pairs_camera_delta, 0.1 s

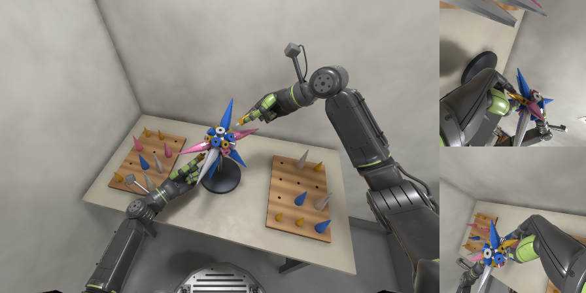R 80 -83 578, -80 55 24, 5 -34 94, 6, tips 16 32 124, 16 60 126, 6 45 62, -10 43 56, -22 41 51. L -74 46 633, 71 -66 -26, -28 8 -96, 5, tips 15 -33 124, 16 -61 125, 7 -45 63, -10 -43 55, -22 -42 51. Base. Head 0 52. Camera 1417, 0 -61 -79

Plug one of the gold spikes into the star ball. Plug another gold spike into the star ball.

R: position x=-3 y=+6 z=+2 rotation rx=-0.6 ry=-0.7 rz=-0.1 grip=-6 thumb thumb_x=+0 thumb_y=+12 thumb_z=-3 index index_x=+2 index_y=-12 index_z=-4 middle middle_x=+0 middle_y=-1 middle_z=+1 ring ring_x=+0 ring_y=+0 ring_z=+0 little little_x=+1 little_y=-1 little_z=+1 | L: position x=+3 y=-3 z=-1 rotation rx=-0.5 ry=+0.0 rz=+0.0 grip=-5 thumb thumb_x=+1 thumb_y=-12 thumb_z=-3 index index_x=+1 index_y=+11 index_z=-4 middle middle_x=+0 middle_y=+1 middle_z=+0 ring ring_x=+0 ring_y=+0 ring_z=+0 little little_x=+0 little_y=+0 little_z=+0 | head pan=+0.0 tilt=+0.1
